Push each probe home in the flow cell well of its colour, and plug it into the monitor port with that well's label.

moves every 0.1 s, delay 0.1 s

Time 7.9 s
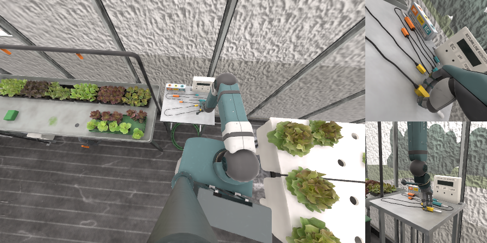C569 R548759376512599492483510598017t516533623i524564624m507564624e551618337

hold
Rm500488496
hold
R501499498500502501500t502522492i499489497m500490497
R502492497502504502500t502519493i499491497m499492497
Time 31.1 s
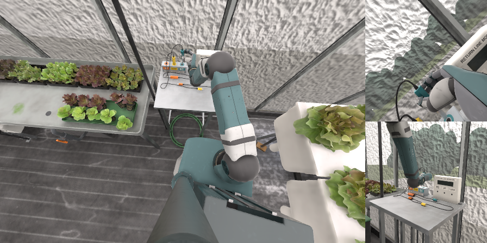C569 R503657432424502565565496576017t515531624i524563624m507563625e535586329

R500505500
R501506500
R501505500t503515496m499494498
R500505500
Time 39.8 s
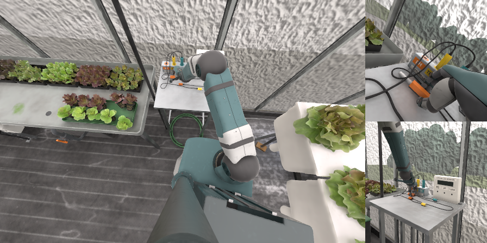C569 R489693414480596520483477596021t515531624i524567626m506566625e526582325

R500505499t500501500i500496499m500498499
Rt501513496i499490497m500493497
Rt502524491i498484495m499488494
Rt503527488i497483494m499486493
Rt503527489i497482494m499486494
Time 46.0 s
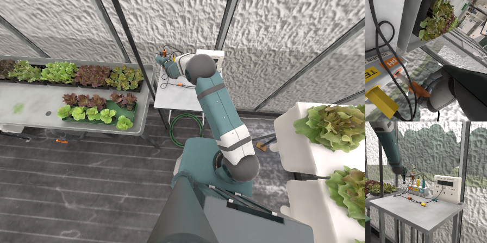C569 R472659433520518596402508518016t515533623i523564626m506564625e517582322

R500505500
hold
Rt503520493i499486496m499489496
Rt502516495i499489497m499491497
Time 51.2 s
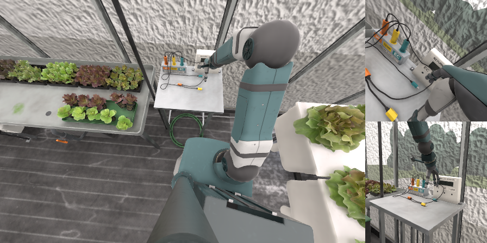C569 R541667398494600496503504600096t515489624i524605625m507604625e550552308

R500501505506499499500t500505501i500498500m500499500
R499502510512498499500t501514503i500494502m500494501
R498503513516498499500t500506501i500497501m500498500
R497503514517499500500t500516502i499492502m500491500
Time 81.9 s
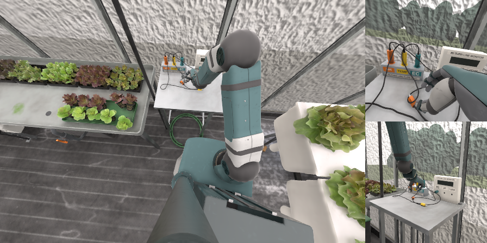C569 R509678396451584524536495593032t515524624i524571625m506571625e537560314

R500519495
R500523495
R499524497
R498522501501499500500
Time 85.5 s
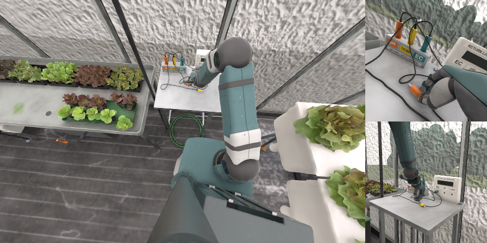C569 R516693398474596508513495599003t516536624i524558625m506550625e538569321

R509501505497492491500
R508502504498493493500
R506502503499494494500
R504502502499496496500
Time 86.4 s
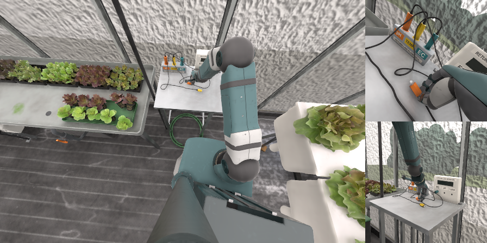C569 R521693399488599501498499600000t516537623i523557625m506547624e540569322

Rt500498500i500502500m500502500
Rt500496500i500504500m500505500
Rt499489500i500511500m500517501
Rt499485500i500512500m500519501
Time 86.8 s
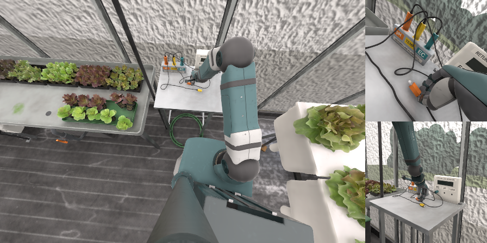C569 R521693399488599501498499600005t516535624i523559625m506550624e540569322

Ri500507500
Rt500497500m500507501
hold
hold
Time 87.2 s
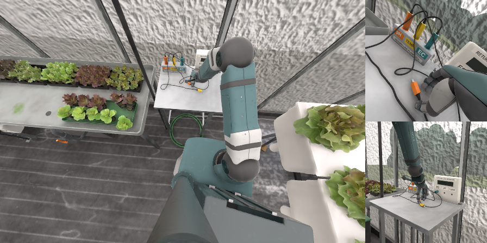C569 R521694399488599501498499600032t515522624i523569625m506569625e540569322

hold
hold
R499500504
R498500508
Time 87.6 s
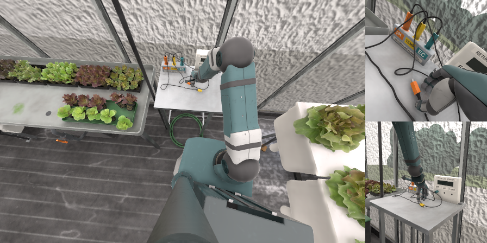C569 R521694399488599501498499600031t515524624i523569625m506569625e540569322

R498500510
R498500510
R498500507
R497499505
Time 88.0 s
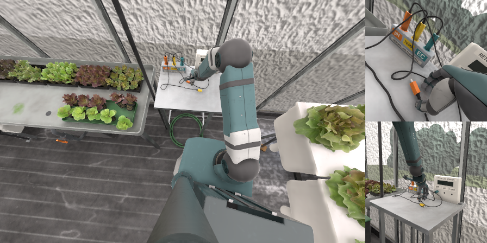C569 R520694403488599501498499600031t515524624i523569625m506569625e540571323

R495499499498499500500
R493499494496499500500
R493499495495500500500
R494499498495500500500
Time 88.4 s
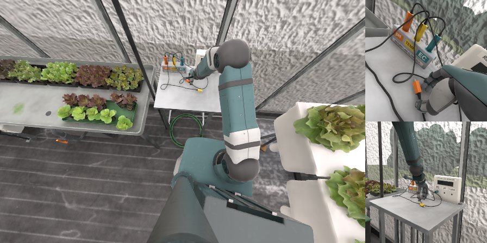C569 R518693403488599498498502600031t515524624i523569625m506569625e539571323

R496499500497500500500
R499500500
hold
hold
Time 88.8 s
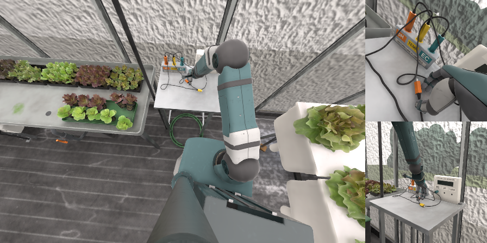C569 R516693402488599493498506600031t515524624i523569625m506569625e538571323

R498499499502506505500t500499500i500502500m500502500
R496498497505511510500
R497499498506513511500
R497500500506513512500
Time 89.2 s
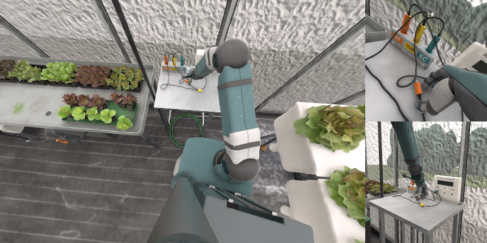C569 R515693402481598498506503600033t515523624i523571625m506571625e538571322

R498501501506513512500
R499502501506512513500
R500502500506512513500t500504500i500498500m500497500
R500502499506511512500t500502500i500497500
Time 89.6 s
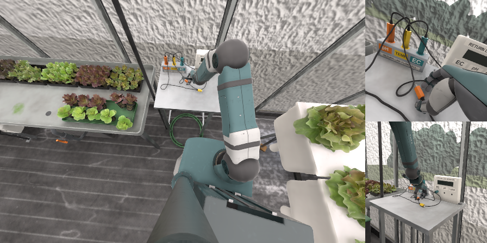C569 R513693403464592513525497597033t515523624i523571625m506571625e538571323

R498501498504506508500t500504500i500498500
R496500498t500499500i500501500
R497500498t500505499i500498499m500497499
Rt500499500i500499500m500501500
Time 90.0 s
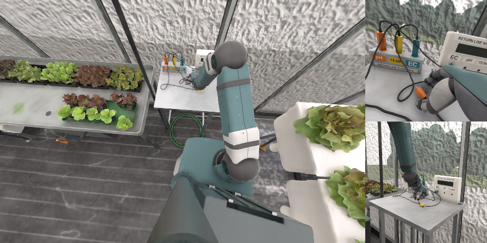C569 R512693403454586522535495593028t515526624i523569625m506568625e537573323

Rt500502500i500496500m500495500
Rt500502501
Ri500496500
Rt500503500i500496500m500495500
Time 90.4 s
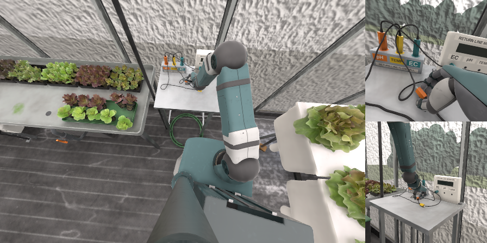C569 R512693402454586522535495594023t515528624i523566625m506564625e537573323

Rt500504500i500496500m500495500
Rt500504500i500496500m500495500
Rt500499500i500496500m500498500
Rt500501500i501500500
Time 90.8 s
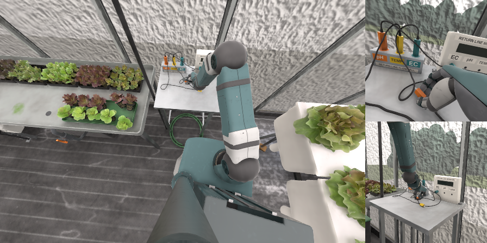C569 R512693402454586522535495594015t516531625i524562625m506560626e537573323

Rt500508498i500498499m500497498
Rt501514496i499496498m500494497
Rt501516495i498494498m499493497
hold
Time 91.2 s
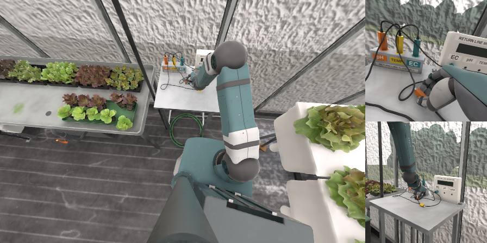C569 R512693402454586522535495594012t516532624i524560625m507559625e537573323

Ri499494499m499491497
Ri500494498m500491496
hold
R500501500499499499500t500513496
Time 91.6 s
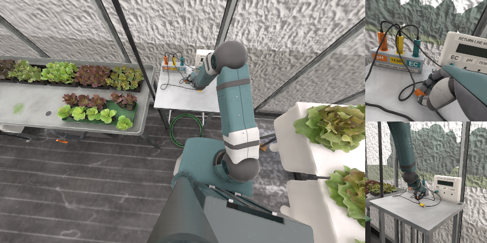C569 R512693403454586522535495594010t516534624i523559625m506558625e537573323

R500501500498497496500t500511497i499497499m499493497
R500501501496495494500t499509498i499498500
R500501501494493492500t499504499i500500501m500496498
R500501501494492491500i500499500
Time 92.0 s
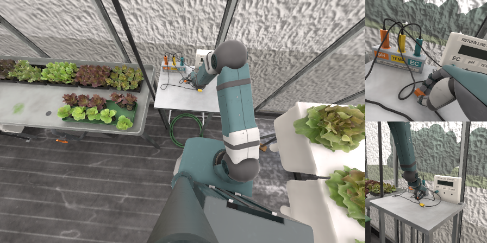C569 R512693403458589517531496595010t516534624i523559625m506558625e537572323

R500501501494491490500
R500501501495489490500
R500502500495488489500
R500502500495488489500
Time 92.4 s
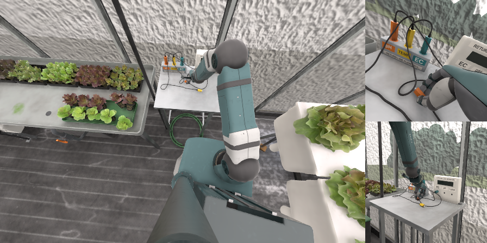C569 R512693403470595505518500598011t517533624i524560625m507557625e537571323

R500502501496487490500
R500502500497487490500
R500502500498492494500t498506499m500498500
hold
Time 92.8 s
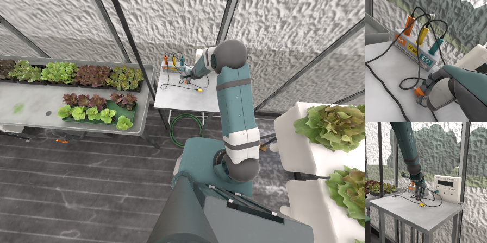C569 R513693403485599496499504600011t516533624i524560625m507557624e537571323

hold
hold
R498502498499498499500t499504498
R496502497t500501500i500499500m500499500
R496507498499498499500t500499500i500501500m500501500
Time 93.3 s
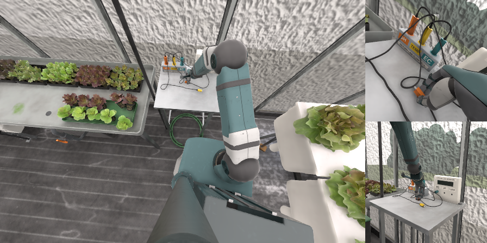C569 R512693402487599494496505600011t516533624i524560625m507557625e536571323

R498510499t500497500i500504500m500503500
R499510499t501500500i500502500m500501500
Rt500499500i500502500m500503500
R500506498t500499500i500502500m500504501
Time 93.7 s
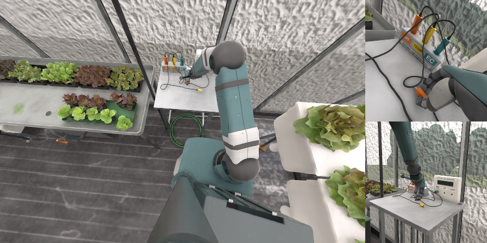C569 R512694402488599494495506600017t516529625i524563625m507558624e536573323

Ri500503500m500505501
Rt499508498i500499500m500502501
Rt500520494i499493498m499495499
Rt502530489i498487496m499490496
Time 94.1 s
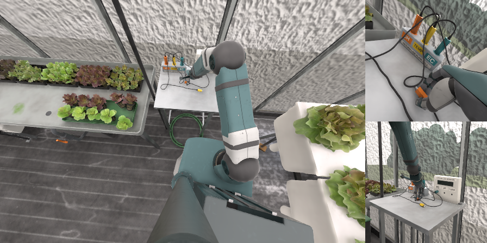C569 R512694402488599494495506600018t516529625i524564625m506559623e536573323

Rt503531487i498485495m499487495
R500505498499501500500
R501506498499503502500t503529488
R501506498500506504500
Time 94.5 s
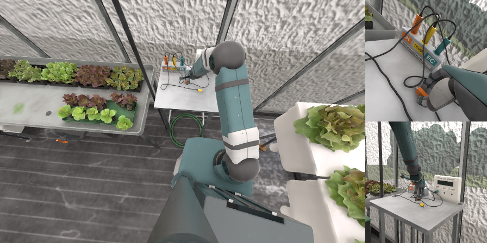C569 R512694402488599494495506600013t516533624i524563624m506559623e536573323

R501507498500507505500
R501508498500506504500
hold
R500508498499502501500
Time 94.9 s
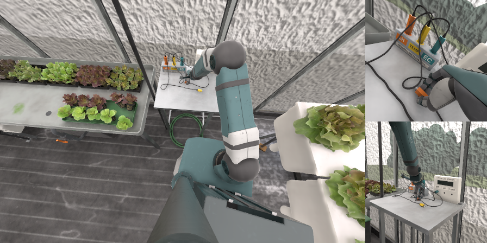C569 R512694402481598497504504600013t515532624i524562624m506558623e536572323

hold
hold
R504501498498503501500t504528488i498488496m500490496
R509492497497507503500t503526490i498489497m500491497
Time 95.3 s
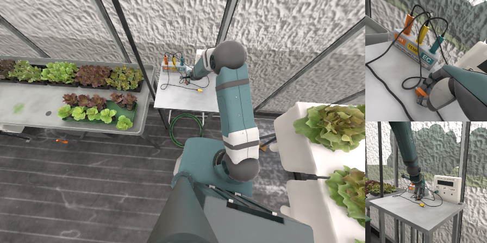C569 R512694402481598497504504600013t515532624i524562624m506558623e536572323

R516477499495512505500t503524491i498490497
R521462499493517507500t502517495i499493498m499494498
R526459499491521509500t502516495i499494498
R529462500490524510500t502518494i499493498m499493497
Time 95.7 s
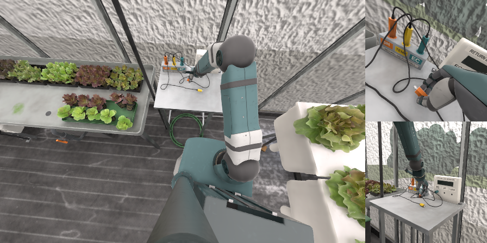C569 R518685401472596493521513597014t516532624i523562625m507559624e540565319

R529472501490526510500t503520493m499492497
R527483501490526510500i499492497
R526493502489526509500t502516495i499493498m500493498
R525497502490526508500t502514495i499494498m500494497
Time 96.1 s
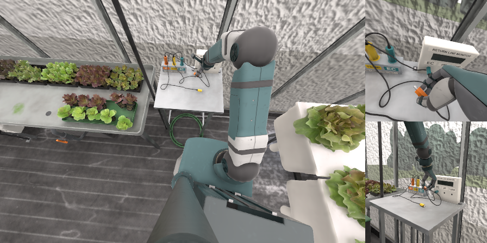C569 R530672401454588494555534576014t516532624i523562625m506559624e547559315

R524499501490527508500t502513496i499495499m500495498
R525499501491527507500
R524499500491526506500t501514496
R523499500491526506500
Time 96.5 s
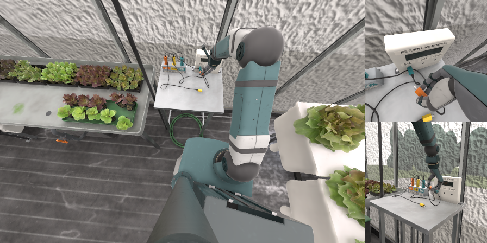C569 R539671402444583502573549547014t516532624i523563625m506559624e550559315

R519499499493522505500
R515498499494517503500
R511499500496512502500
R508500500497508501500
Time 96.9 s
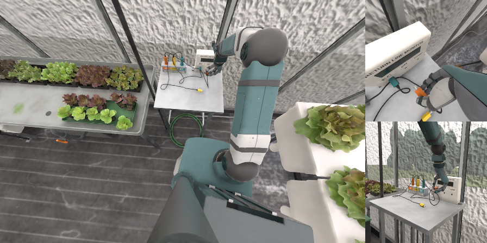C569 R547670402440579512580558515014t516532624i523563625m506559624e554561316

R504500499498504501500
hold
R500500500500500500500t500513496m500494497
hold
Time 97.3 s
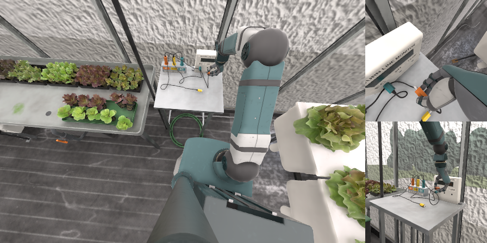C569 R549670402440579515580559507014t516532624i523563625m506559624e554561317

R500500502
R500502508501500500500
R501505515502501500500
R501508525503501500500
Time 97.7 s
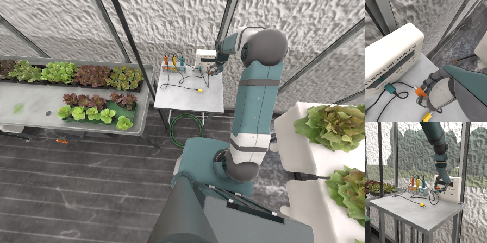C569 R549671404440579515580559507014t516532624i523563625m507559624e554562318

R502511531504501500500
R502515526i500494498
R501518516502501500500t501515495i499493498m499493497
R501516508t501517494i499492497m499492496
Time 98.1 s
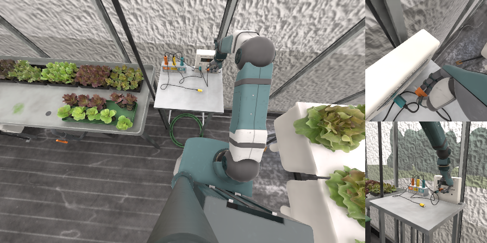C569 R550676415440578519580559508014t516532624i523562625m507559624e555571324

R500512504501500500500t501515495i499494498m499493497
R500508501t501512496i500495498m500494497
R500504501
R501501502
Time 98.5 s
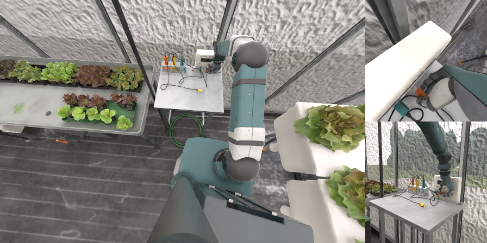C569 R550681417441578520580559509014t516531624i523562625m506558624e555576327

R501500503m499495498
R501500503
R500500503
Rt502514496i499496499m500494498
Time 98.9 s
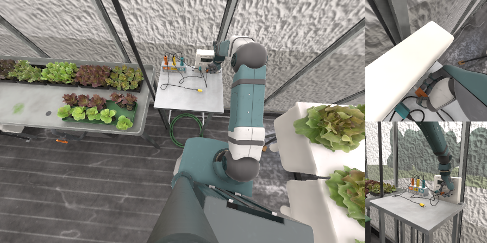C569 R550682419441578520580559509014t515531624i524561624m506558623e555577327

Rt503516495i499495499m500493497
Rt504518494i499494498
Rt504519494i499493498m499492496
hold
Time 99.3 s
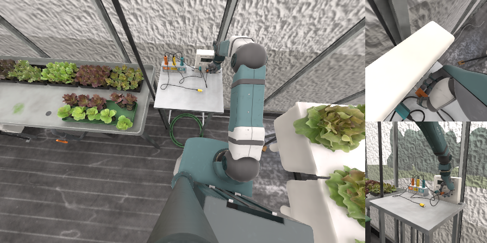C569 R550682419441578520580559509014t515531624i524561624m506558623e555578328

R500499500
R500499498
R501500498498501500500
R501501498496501500500t502513497i499496499m501495498
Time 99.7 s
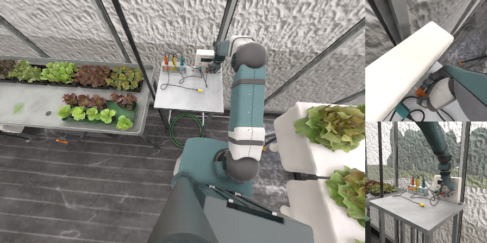C569 R550681418441578520580559508013t516532624i524561624m505558623e555577327

R501501499497501500500
hold
Rt502513496
R500499500
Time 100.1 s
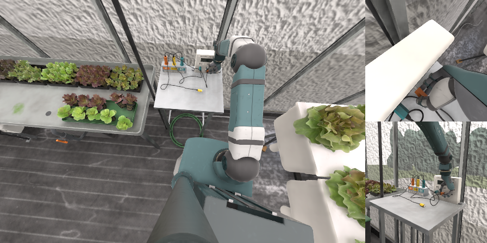C569 R550682418441578518580560505014t516531625i523562625m507558623e555578328

hold
R500499500502500500500
R499498500505500500500
hold
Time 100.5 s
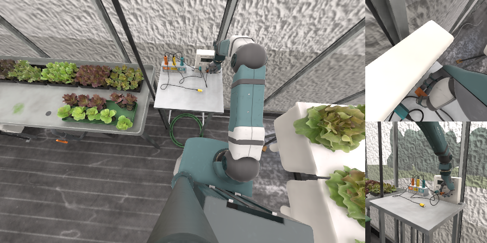C569 R550682418441578519580560506014t517531625i523562625m507558623e555578327

R500500501
R501500503
R501500503
R500500502
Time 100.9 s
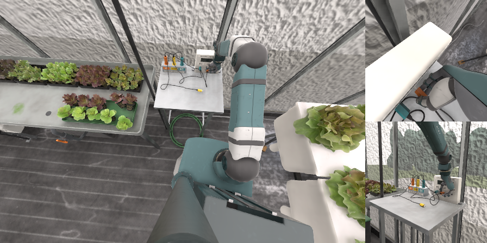C569 R550681419441578521580559508014t517532625i523562625m507558623e555577327

Rt500513496i499494498m499494498
Rt501515495i499493498m499493497
Rt501517495i499492498
R500499501500501500500t502523492i499490497m499490496
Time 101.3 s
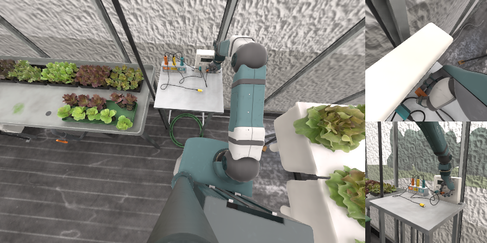C569 R550681419441578521580559508013t516532625i523562625m506558623e555577327

R500499503500502500500t504534484i498484494m499485492
R500500506500503501500t504537482i498482493m499484491
R501500509496505501500t504538481i498481492m499483491
R502499512491507502500t505538481
